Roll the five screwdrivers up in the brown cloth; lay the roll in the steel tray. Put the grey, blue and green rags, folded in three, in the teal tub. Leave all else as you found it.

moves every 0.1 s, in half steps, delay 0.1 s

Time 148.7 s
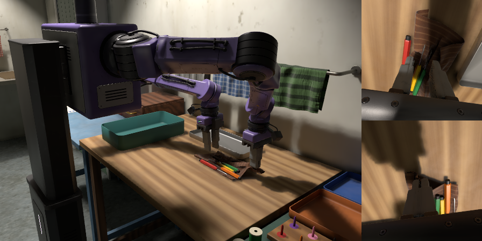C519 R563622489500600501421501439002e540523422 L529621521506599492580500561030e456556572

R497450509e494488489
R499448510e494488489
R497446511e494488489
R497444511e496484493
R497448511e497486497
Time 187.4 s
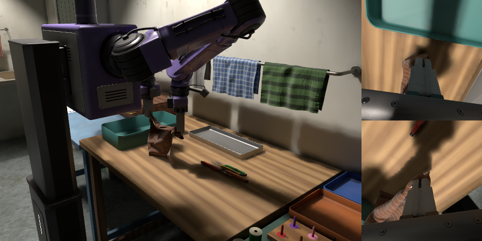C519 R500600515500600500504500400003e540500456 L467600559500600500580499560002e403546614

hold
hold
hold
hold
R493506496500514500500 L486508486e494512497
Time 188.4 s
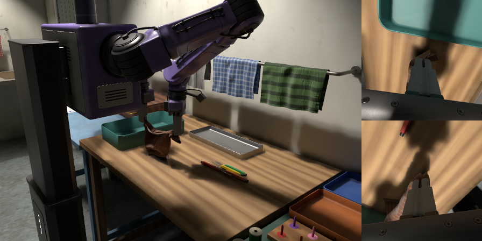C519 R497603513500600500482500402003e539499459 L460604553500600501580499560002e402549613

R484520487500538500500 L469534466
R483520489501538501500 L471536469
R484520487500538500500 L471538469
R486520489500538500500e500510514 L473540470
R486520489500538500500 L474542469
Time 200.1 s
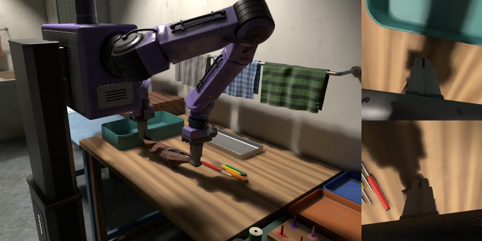C519 R512621489493600495421491440003e542504441 L461620548501600499580500560003e403558609

R513500487
R513500487
R513500487
R513500487
R510498490 L499500501
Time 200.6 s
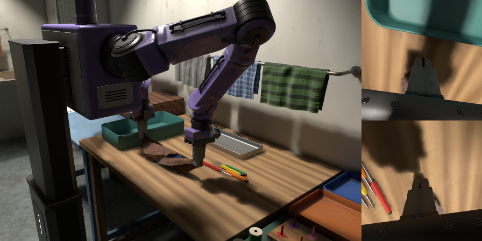C519 R514621486493600495421491440003e541504437 L461620549500600500580500560003e403558609

R508498489
R508500489
R507500490
R506500494
hold
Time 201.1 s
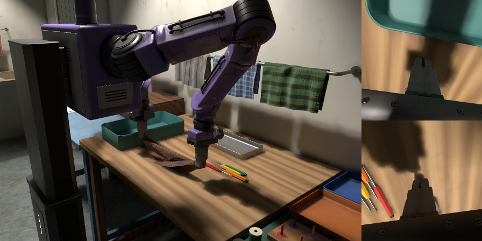C519 R516621484493600495421491440003e541504434 L461620549500600500580500560003e403558609

hold
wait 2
R504500496
R507500490
R510500487
R510500487
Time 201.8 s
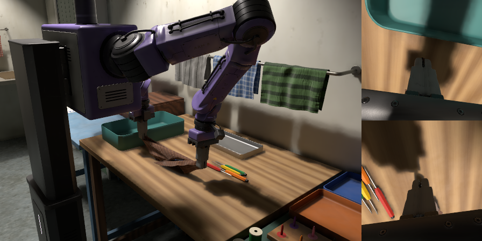C519 R517621483493600495421491440003e540504433 L461620549500600500580500560003e403558609

R510500490
R510500490
R511498489
R510498487
R511500486e496504479
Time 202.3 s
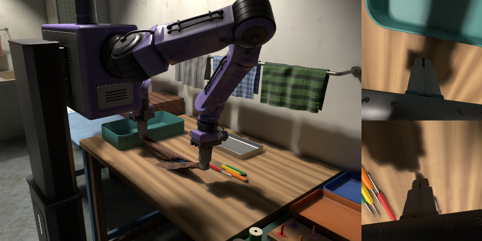C519 R519621481493600495421491440003e539504429 L461620549500600500580500560003e403558609

R510500487e496506479
R511500489e496504482
R511500489
hold
R506500494
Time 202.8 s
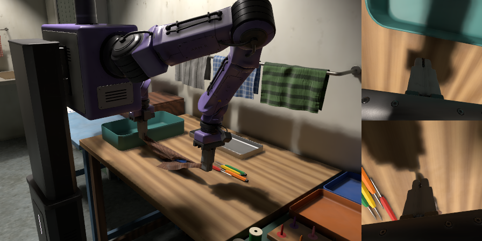C519 R521621478493600495421491440003e538505425 L461620548501600499580500560003e403558609

hold
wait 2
R506500494
R508500491
R510500487
R510500487
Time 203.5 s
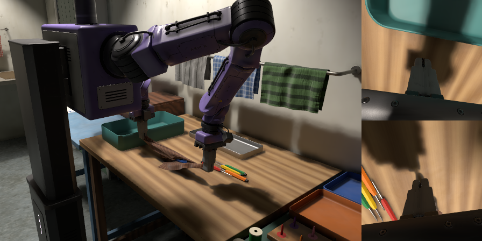C519 R522621477493600495421491440003e538505424 L461620548501600499580500560003e403558609

R511500489
R511500489
R513500487
R513500487
R514500486
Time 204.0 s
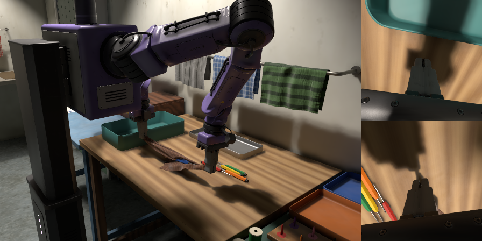C519 R523621475492600496421491440003e537505421 L461619548501600499580500560003e403558609

R514500486
R514500486
R513500487
hold
hold
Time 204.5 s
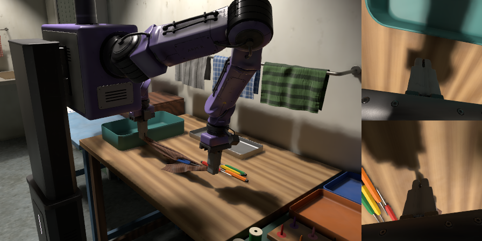C519 R525621473492600496421491440003e536505418 L461619548501600499580500560002e403558609

hold
hold
hold
hold
hold
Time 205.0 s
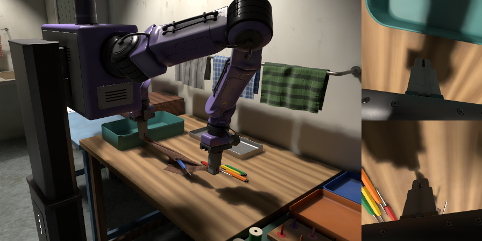C519 R526621473492600496421491440003e536505418 L461619548501600499580500560002e403558609

hold
hold
R507502496 L497504506
R507512496 L497514506
R504524496e510516510 L497526506
R504532496 L496532504
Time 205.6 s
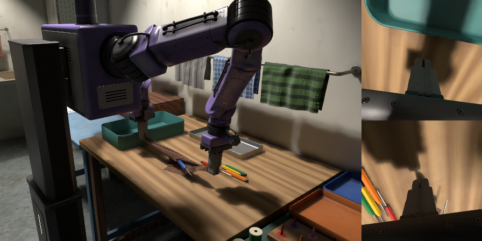C519 R526621473492600496421491440003e536505418 L461620548501600499580500560002e403558609

R506532497 L496532504
R506528497 L496530504
R504522499 L497524506504500501500
R504518499 L496518504
R503512500 L497512503
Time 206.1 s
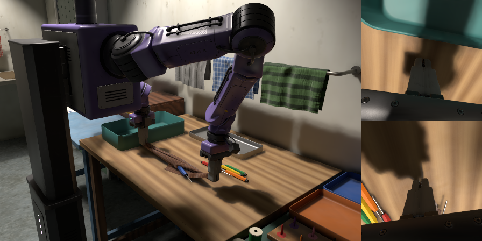C519 R526628473492600495421491440003e538509422 L461627548501600499580500560002e402561608

R501508504 L499508501
R500506508 L499506501
R499504513 L500504500
R496502518 L501504499
R495502523 L503504497
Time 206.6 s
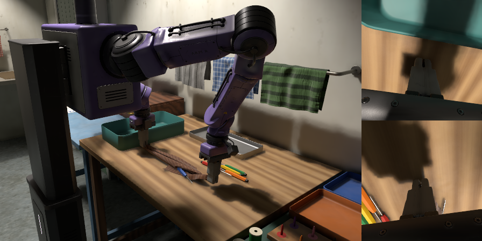C519 R525630475492600495421491440003e540510425 L462628548501600500580499560002e403561607

R490502527 L503502497
R489502531e509506534 L504502496e503508494
R488502533 L504500493
R492500523
L503500497
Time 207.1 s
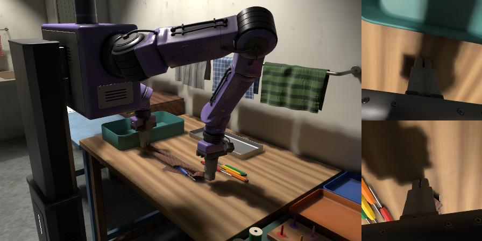C519 R523630481493600495421491440003e542510433 L462629547500600501580499560002e405563606

R497500503
R499500501
hold
R501500501
R509500503501500499500
R517498506503500497500
